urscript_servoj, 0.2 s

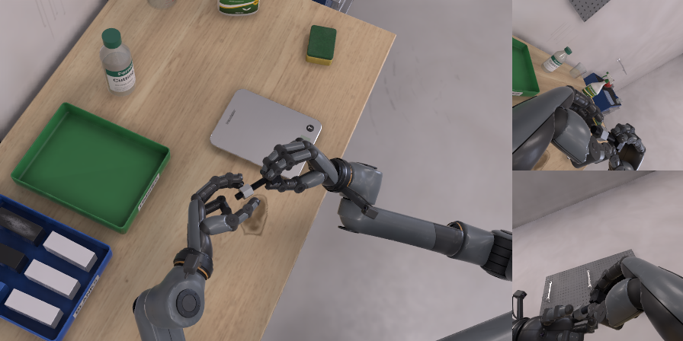R joints 32 13 -49 99 6 20 71, 480 200 268, -10 99 4, 52 2 86, 7, tips 17 37 123, 25 61 124, 6 60 124, -14 43 57. L joints -17 47 25 120 -67 46 -135, 470 257 267, 22 -98 0, -96 -22 18, 35, tips 17 -21 123, 26 -73 125, 6 -72 124, -13 -40 66. Torso joints 654. Camera 88 456 1223, 39 -22 -89, -35 -93 8
servoj([0.5539, 0.2330, -0.8615, 1.7289, 0.0987, 0.3525, 1.2409]) # right
rq_move(236) # right
set_thumb([0.017, 0.037, 0.123]) # right
set_index([0.025, 0.061, 0.124]) # right
set_middle([0.006, 0.060, 0.124]) # right
set_ring([-0.014, 0.043, 0.057]) # right
servoj([-0.2924, 0.8219, 0.4319, 2.0861, -1.1627, 0.8078, -2.3539]) # left
rq_move(163) # left
set_thumb([0.017, -0.021, 0.123]) # left
set_index([0.026, -0.073, 0.125]) # left
set_middle([0.006, -0.072, 0.124]) # left
set_ring([-0.013, -0.040, 0.066]) # left
set_torso([0.654])

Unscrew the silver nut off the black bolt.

servoj([0.5473, 0.2253, -0.8574, 1.7328, 0.0857, 0.3455, 1.2206]) # right
rq_move(254) # right
set_thumb([0.020, 0.059, 0.113]) # right
set_index([0.024, 0.047, 0.119]) # right
set_middle([0.005, 0.050, 0.119]) # right
set_ring([-0.013, 0.043, 0.057]) # right
servoj([-0.2960, 0.8202, 0.4340, 2.0864, -1.1589, 0.8098, -2.3498]) # left
rq_move(213) # left
set_thumb([0.017, -0.032, 0.123]) # left
set_index([0.025, -0.061, 0.125]) # left
set_middle([0.006, -0.061, 0.124]) # left
